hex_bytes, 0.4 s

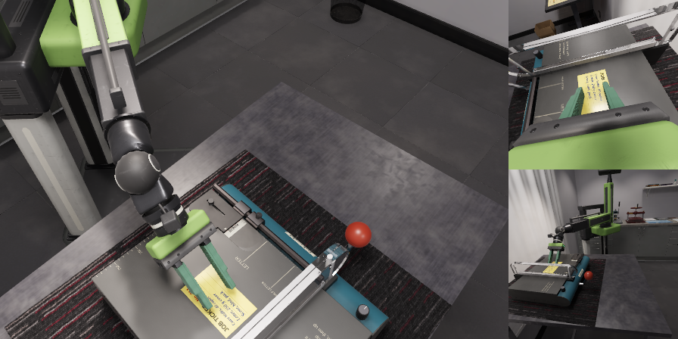R -75 788 360, 50 70 -52, -72 0 -69, 43. Camera 909, -1 77 63, 100 1 0

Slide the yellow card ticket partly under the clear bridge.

7377FF7E47FC7497FF9F0
